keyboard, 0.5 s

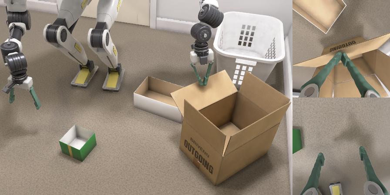R -599 984 1090, -12 99 2, -97 -12 19, 124. L 274 882 1125, 13 97 -19, 99 -12 9, 0. Camera 1176, 0 66 76, 100 0 0

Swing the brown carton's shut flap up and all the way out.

L> a2 f4 w4 e2 l1
